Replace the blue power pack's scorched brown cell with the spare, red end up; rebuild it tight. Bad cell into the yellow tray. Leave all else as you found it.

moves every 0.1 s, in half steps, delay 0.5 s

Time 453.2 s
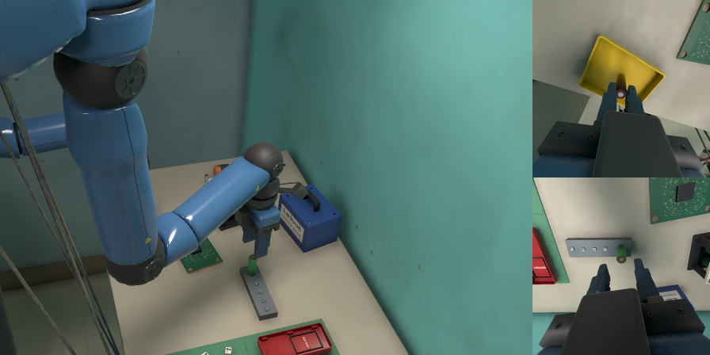C539 R516746492500600500451500587040e463693431 L443755531500600500549500413017e369690501

L500500500
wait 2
L500486500
L500464500
L498462499
L500480500
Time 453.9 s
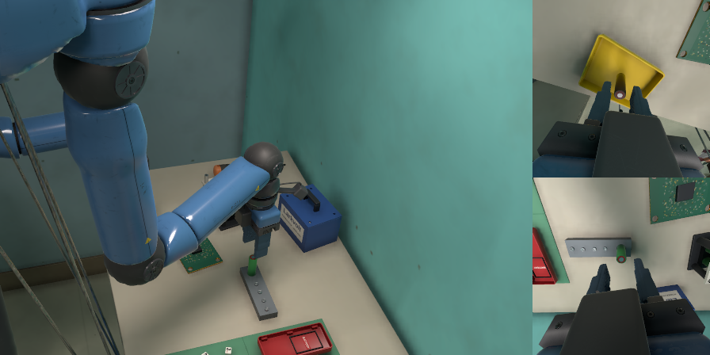C539 R516746492500600500451500587040e463693431 L443755531500600500549500413039e369690501

hold
hold
hold
hold
hold
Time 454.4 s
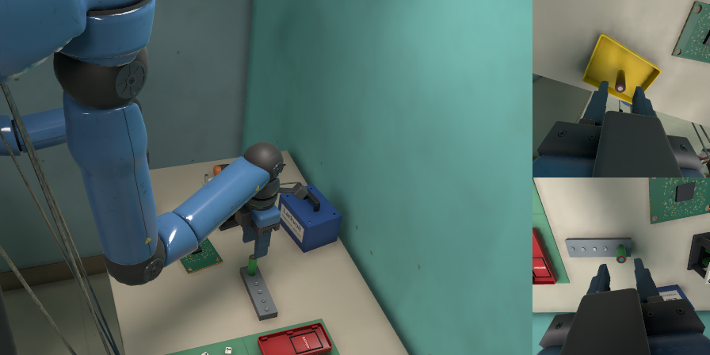C539 R516746492500600500451500587040e463693431 L443749531500600500549500413040e368689501

hold
hold
hold
hold
R500520500
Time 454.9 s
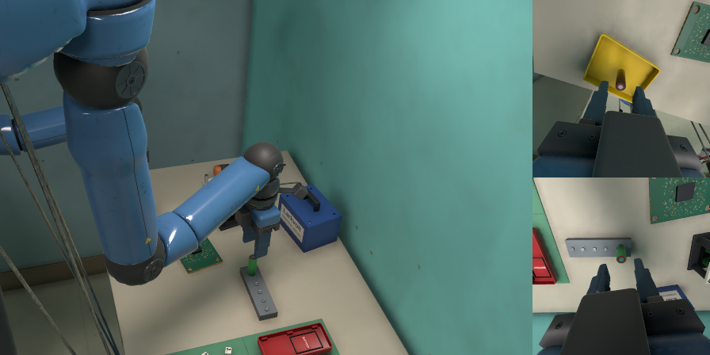C539 R516746492500600500451500587040e463693431 L443748531500600500549500413040e369690501

R498538499
R498540499
R500530500
R500516500
hold
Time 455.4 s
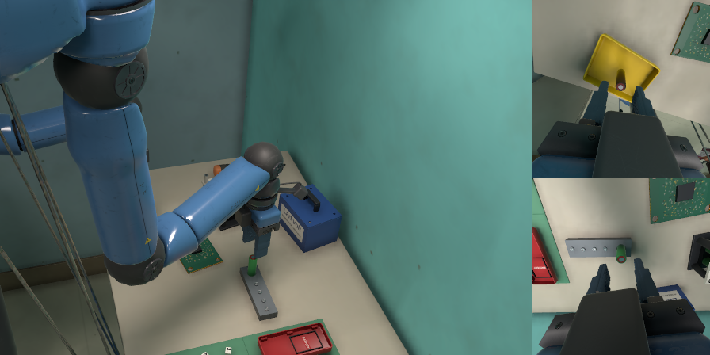C539 R516746492500600500451500587040e463693431 L443748531500600500549500413040e369690501

hold
R500500500499500502460
hold
hold
hold
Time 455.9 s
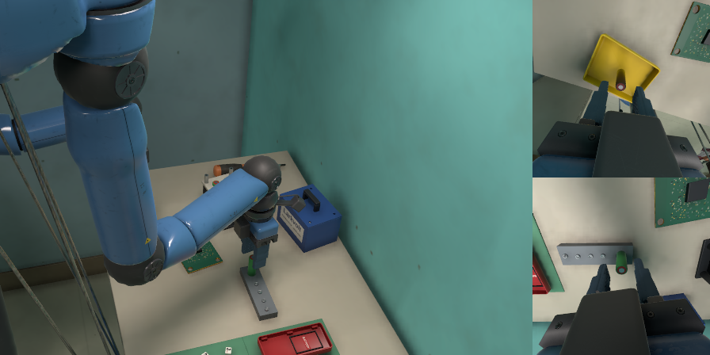C539 R515754492500600500451500587040e463693431 L443748531500600500549500413040e369690501

hold
hold
hold
hold
R500478500
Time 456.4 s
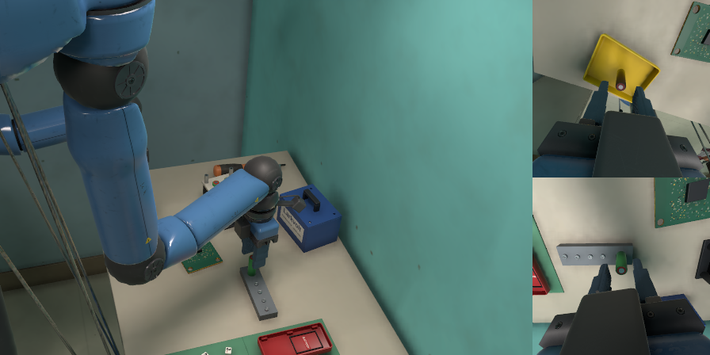C539 R515755492499600500451500587029e464693431 L443748531500600500549500413040e369690501

R499456502
R499434504
R497420510
R495422528
R490434547
R485450571
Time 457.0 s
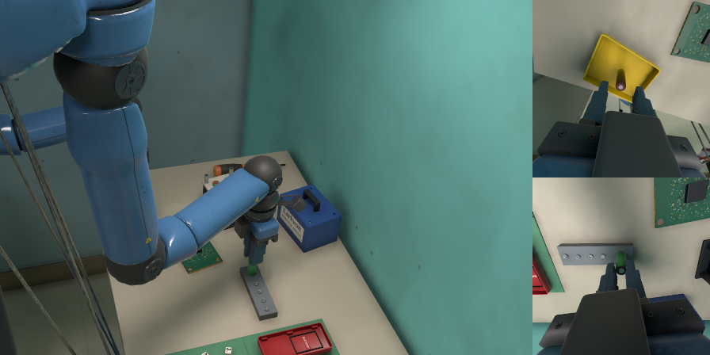C539 R515753492499600500451500587017e463693431 L443748531500600500549500413040e369690501

R483466589500500500500
R480474598
R479476602
R479476602 L498498499
R478476600
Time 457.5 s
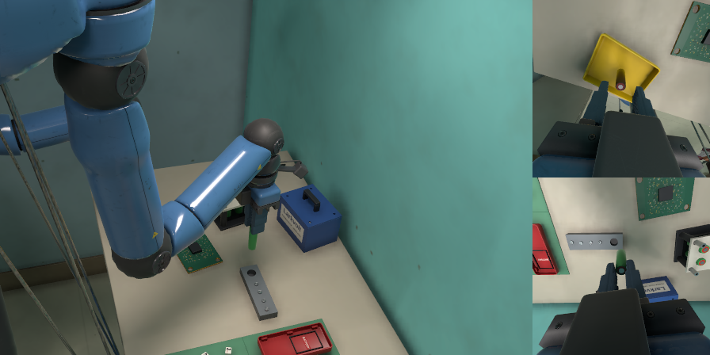C539 R514734498500600500451500587017e467692436 L443748531500600500549500413040e369690501

R478480598
R481486594 L500500500
R483504580
R486526560
R493548535
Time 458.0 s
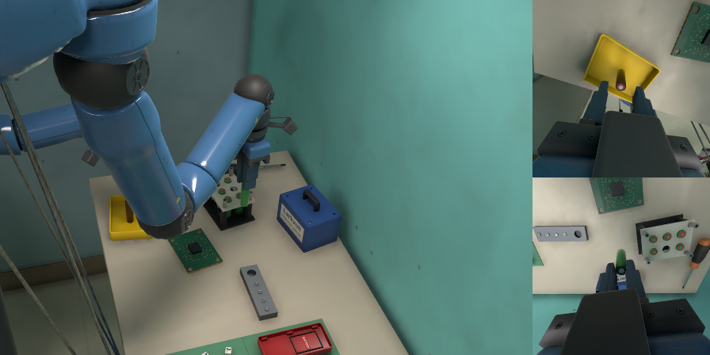C539 R508726524500600499451500587017e473687455 L443748531500600500549500413040e369689501

R498560516
R499554504
R501538498
R501520498
hold
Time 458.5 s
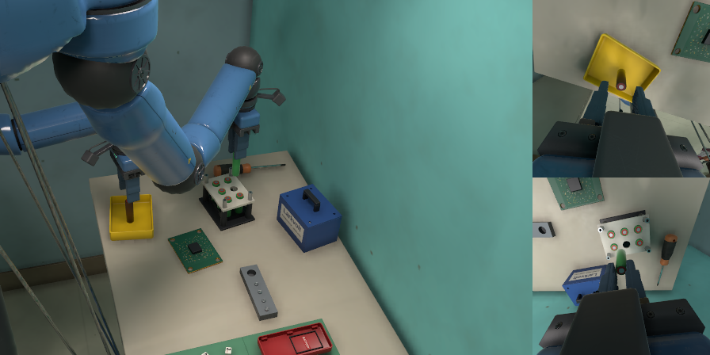C539 R503725546500600499451500587017e476678473 L443748531500600500549500413040e369689501

hold
hold
R500502500
R502504501
R502504501
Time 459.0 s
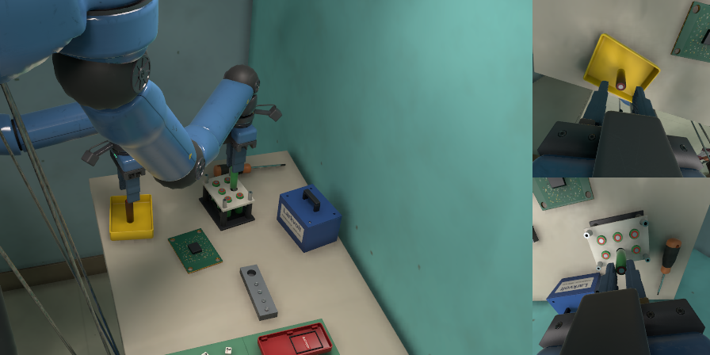C539 R503738549499600500451500587017e476677474 L443748531500600500549500413040e369689501

R500504500
R500506500
R500508500
R500506500
hold
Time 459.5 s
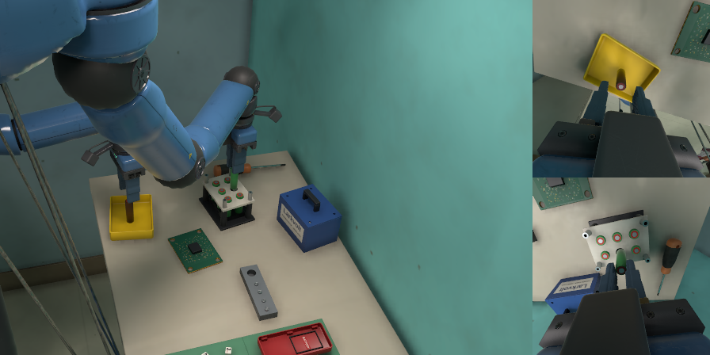C539 R503739549500600500451500587017e476677474 L443748531500600500549500413040e369689501

hold
R500504500
R500512500
R500522500
R500532500
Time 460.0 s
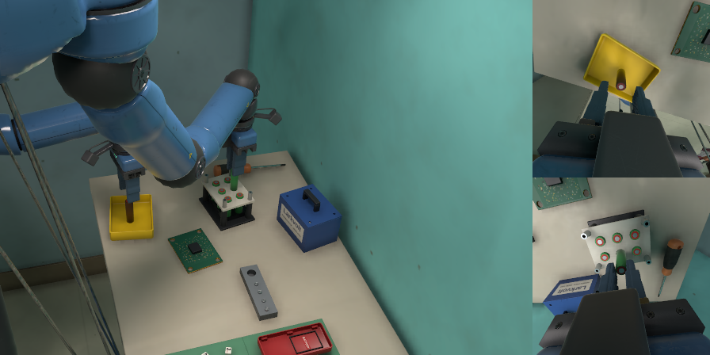C539 R503740549500600500451500587017e476677474 L443748531500600500549500413040e369689501

R498536499
R500536500
R500532500
R500528500
R500520500
R500510500
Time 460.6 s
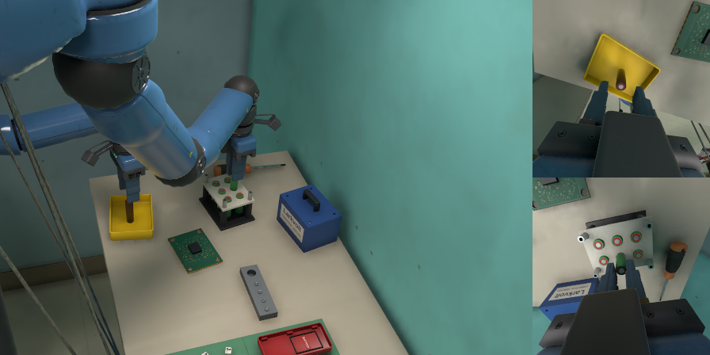C539 R503745549499600500451500587017e476676475 L443748531500600500549500413040e369689501

hold
hold
R500502500500500500510
R500502500500500500505
hold
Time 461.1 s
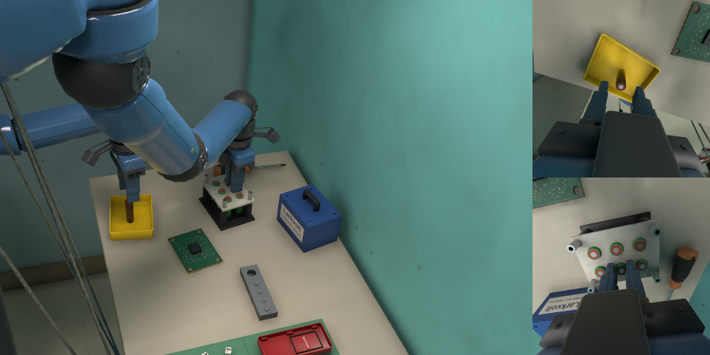C539 R503754549500600500451500587017e477675476 L443748531500600500549500413040e369689501

hold
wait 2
R500490500
R498474499
R499452498500506500540
R495434495500514500540
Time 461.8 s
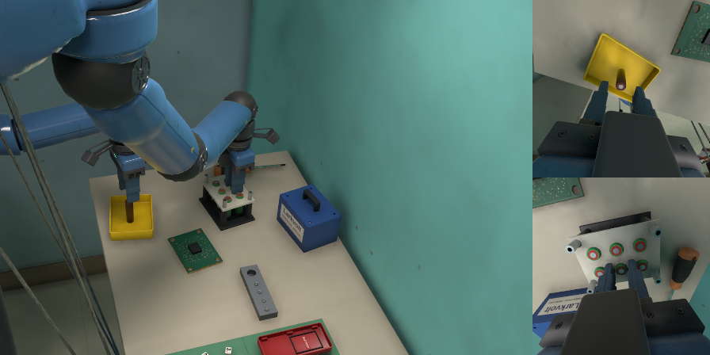C539 R503754549500600500451500587022e477675477 L443748531500600500549500413040e369689501

R494432492500526500540
R489448487498540499540
R487468480498552499540
R482488473500562500540
R477502463500566500531
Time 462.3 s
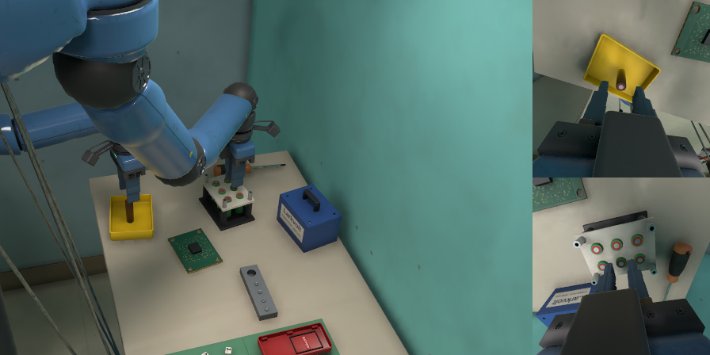C539 R503746549500600500454500589022e476676475 L443748531500600500549500413040e369689501

R471506453499566502500
R467506444500562500500
R466508435500560500500
R463510428500556500500
R460514423499552502500
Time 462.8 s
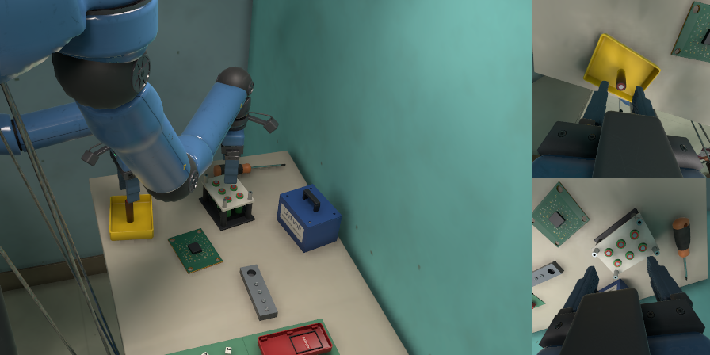C539 R499737544500600500498500600084e473681469 L443748531500600500549500413040e369689501

R464526424499550502500
R469542432498546499500
R473558445498542499500
R480572459500540500500
R488572474500534500500
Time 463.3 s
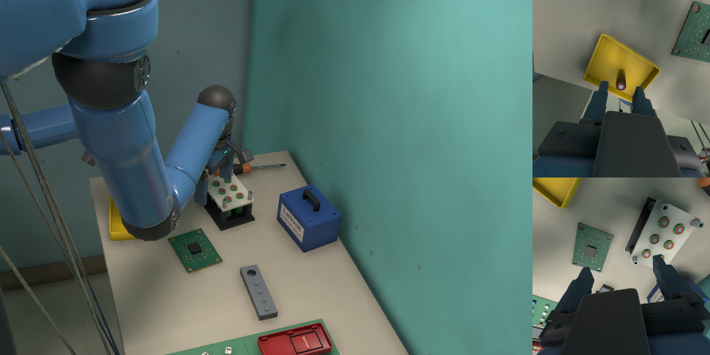C539 R490739526500600501553499585094e467689452 L443748531500600500549500413040e369689501

R495556488500524500500
R499534498500514500500
R500514500
hold
hold
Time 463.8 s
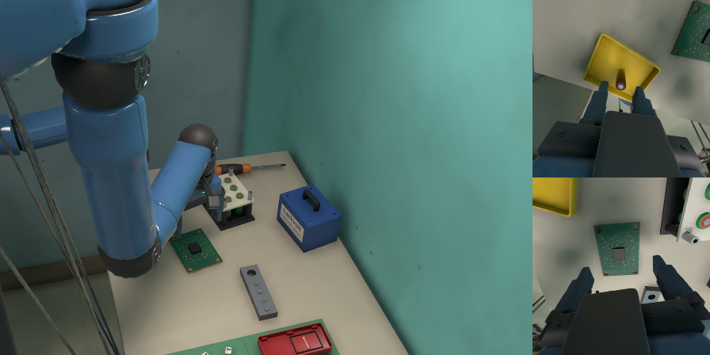C539 R483754511500600500582500557094e461693435 L443748531500600500549500413040e369689501

R500512500
R502528501
R502538501
R500538500
R500530500
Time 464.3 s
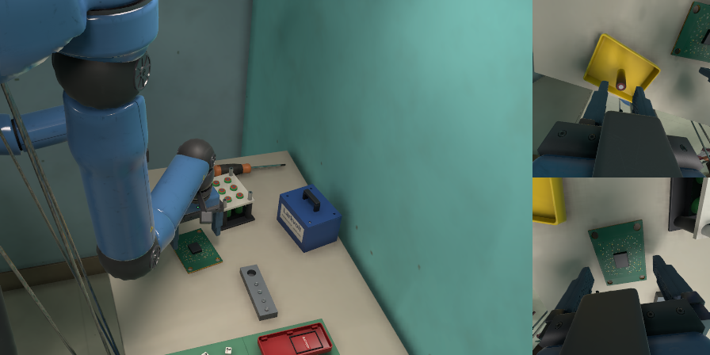C539 R482760510500600500587500549094e461693434 L443748531500600500549500413040e369689501

R500518500
R500508500
hold
hold
R500502500500500500460
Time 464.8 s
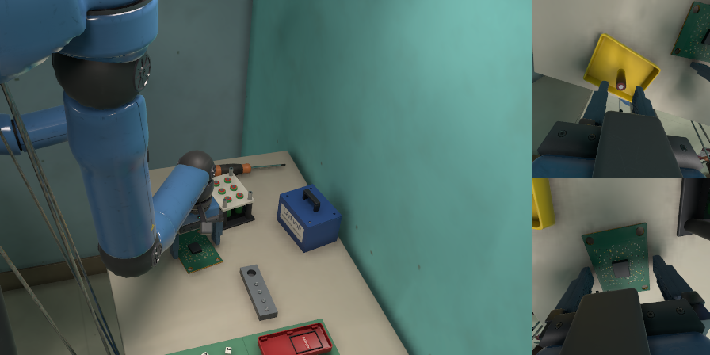C539 R482768510500600500587500549094e461693435 L443748531500600500549500413040e369689501

R500502500500500500460
R500502500500502500460
R500502500500502500460
R500502500500500500490
R500502500500500500490
R500502500500500500490
hold
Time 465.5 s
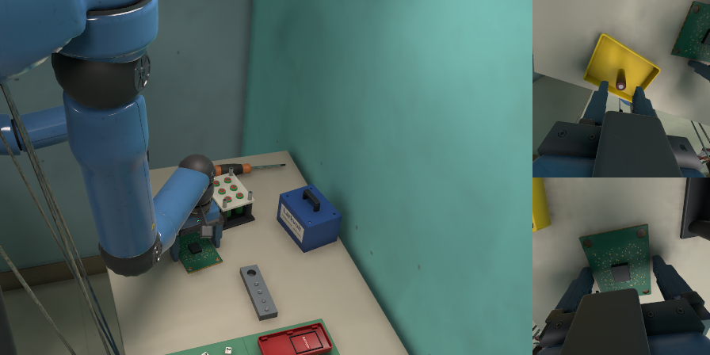C539 R483770510500600500587500549087e461693435 L443748531500600500549500413040e369689501

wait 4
R500490500
R500474500
R500450500
R500428500
R505414503
R511414511
R523426531
R532440552
